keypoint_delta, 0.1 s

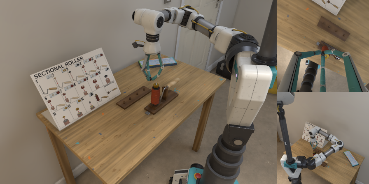R 65 569 890, 0 100 -1, 69 1 72, 11, tips 0 -12 198, 10 6 198, -10 6 198. Base. Camera 1555, 0 59 80, 100 -1 0

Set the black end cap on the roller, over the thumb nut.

R524483506509501507492501491t500504499i495497499m506497498 B500500500
